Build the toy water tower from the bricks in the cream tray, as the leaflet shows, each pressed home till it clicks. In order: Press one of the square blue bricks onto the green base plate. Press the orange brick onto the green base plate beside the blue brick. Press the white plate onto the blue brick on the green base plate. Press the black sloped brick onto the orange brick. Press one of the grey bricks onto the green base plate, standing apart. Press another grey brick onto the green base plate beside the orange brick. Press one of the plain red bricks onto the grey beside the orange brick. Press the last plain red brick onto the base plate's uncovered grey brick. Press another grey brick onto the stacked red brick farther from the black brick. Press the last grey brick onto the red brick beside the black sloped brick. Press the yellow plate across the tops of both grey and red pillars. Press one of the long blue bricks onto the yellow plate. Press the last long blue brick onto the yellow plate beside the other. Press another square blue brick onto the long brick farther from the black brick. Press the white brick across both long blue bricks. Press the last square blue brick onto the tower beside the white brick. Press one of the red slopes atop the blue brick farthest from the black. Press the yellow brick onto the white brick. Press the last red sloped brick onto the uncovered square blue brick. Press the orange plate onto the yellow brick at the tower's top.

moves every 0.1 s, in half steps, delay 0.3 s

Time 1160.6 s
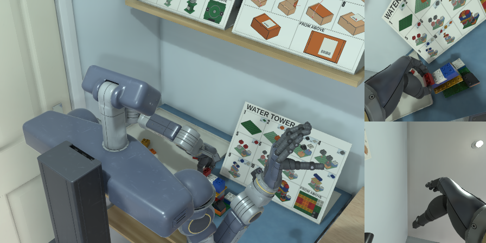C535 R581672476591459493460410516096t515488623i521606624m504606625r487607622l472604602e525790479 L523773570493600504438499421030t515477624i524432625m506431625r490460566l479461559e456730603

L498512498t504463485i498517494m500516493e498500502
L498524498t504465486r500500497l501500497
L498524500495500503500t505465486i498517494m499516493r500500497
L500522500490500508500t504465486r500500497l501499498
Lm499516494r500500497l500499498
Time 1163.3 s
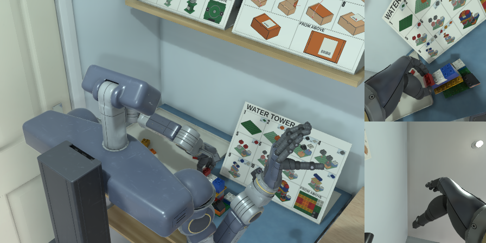C535 R581672476591459493460410516096t515488623i521606624m504606625r487607622l472604602e525790479 L523773570493600505438499422035t514479624i523428625m506428625r491460560l478460554e456729603

L498454498r500500502e505452503
L496442501500498500500t500502501i500498500m500498500r500500502l500500502e501424506
L484444517500488498500r500500502e484416507
L469456536498476498500r500500503l501501502e465418508
L453472555498464500500e449420509
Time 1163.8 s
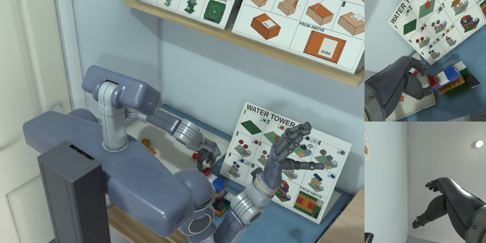C535 R581672476591458493460410516096t515488623i521606624m504606625r487607622l472604602e525790479 L523765570493600505438500422036t515479624i523428626m506427625r491460563l478460557e457724604

L439484570498454500500e439432507
L436494576498448498500e438444504
L435502578500444498500e444466504
L436508576500444498500e449492507
L438512576500446498500e451502507
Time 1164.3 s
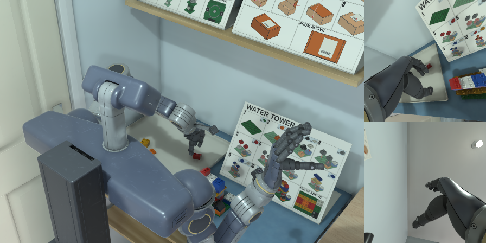C535 R581672476591458493460410516096t515488623i521606624m504606625r487607622l472604602e525790479 L512757584494600502466499406040t515481625i523426626m506425626r491460566l479461559e446702606

L438516576500444498500e454496504
L436518574500444498500e456502502
L436520572502446498500e465512502
L438524572502446500500e466518505
L440528573502444498500e473510502
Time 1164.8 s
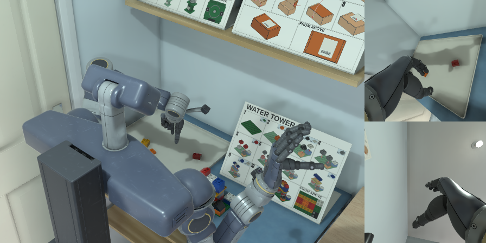C535 R581672476591459493460410516096t515488623i521606624m504606625r487607622l472604602e525790479 L494760605496600499519499402040t515481625i523426626m506425626r491460566l479461559e431698607

L439532570502444498500e478502499
L439536568502446498500e484500498
L444540567502446498500e492506500
L447546564502446498500e495524505
L450552558502448498500e500538508
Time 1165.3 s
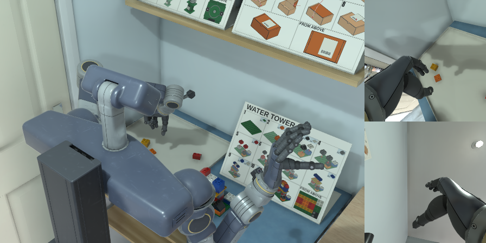C535 R581672476591459493460410516096t515488623i521606624m504606625r487607622l472604602e525790479 L477768626499600498566500425040t515481625i523426626m506425626r491460566l479461559e421700608

L458558548502458500500e506540508
L470558532502470500500
L484548517502482500500
L495534505
L498522498
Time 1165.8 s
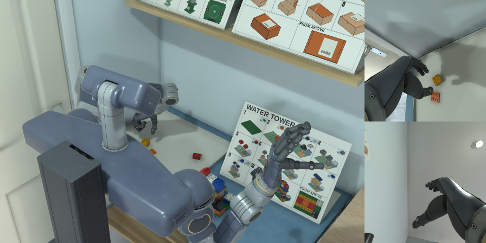C535 R581672476591458493460410516096t515488623i521606624m504606625r487607622l472604602e525790479 L464783642500600499593500463040t515481625i523426626m506425626r491460566l479461559e420707609

L498512498
hold
hold
L500498498
hold
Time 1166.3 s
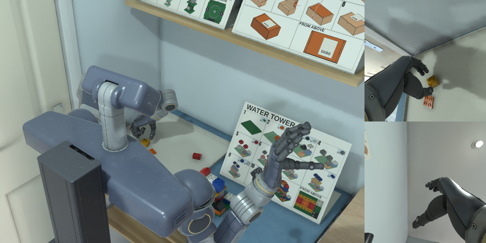C535 R581672476591458493460410516096t515488623i521606624m504606625r487607622l472604602e526790480 L463791643500600500595500468040t515481625i523426626m506425626r491460566l479461559e421713610

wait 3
L498506498
L500512498
L500518498
L498522498
L498522500
L500520500t500494500i500505500m500505500
L500514498i500506500
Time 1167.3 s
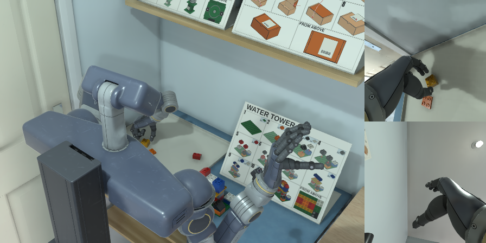C535 R581672476591458493460410516096t515488623i521606624m504606625r487607622l472604602e526790480 L463793643500600500595500468040t515481625i523426626m506425626r491460566l479461559e421715610

L498506498t500494500i500506500m500505500
L498502498t500494500i500506500m500505500
Lt500499500i500501500m500505500
Lt500497499i500503499m500501499
Lt502483495i499509497m500507497r499500498l500500499
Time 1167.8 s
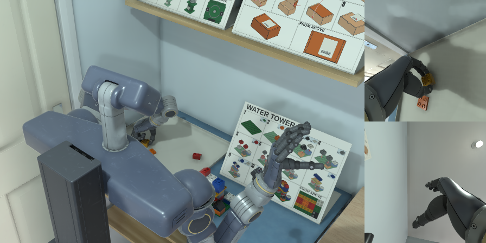C535 R581672476591458493460410516096t515488623i521606624m504606625r487607622l472604602e526790480 L463798644500600500595500468030t515476625i523431626m506430626r491460566l479461559e422718610

Lt503469489i498516495m500513494r500500497l500500497
Lt504461483i498520493m499518492r500500497
Lt504462484r500500497l501500497
Lt505463484r500500497
L500496498i497520493r500500497l501499498
L501484496502506500500r500500497l500500498e500484500
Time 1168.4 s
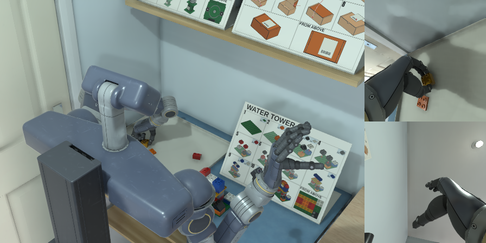C535 R581672476591459493460410516096t515488623i521606624m504606625r487607622l472604602e526790480 L463798643500600500595500468025t514473624i524433625m506432625r490460563l479461557e422718610

L504468491502514500500e494470499
L513450478500528500500r500499497l500500498e486462497
L526438465498538500500e489456495
L540434450500546500500e493452494
L551436438500550500500r499499499l500499499e506452493
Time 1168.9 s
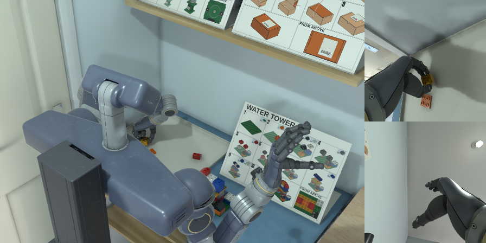C535 R581672476591458493460410516096t515488623i521606624m504606625r487607622l472604602e525790479 L464793642500600500592501460025t514473624i524433625m506432625r491460559l479460553e421715610

L557442431500552500500e514458493
L558448427500552500500e516464493
L560454425500550500500r500499499l500499499e519482498
L560456425498550500500e525488498
L560460424498552500500e530484496
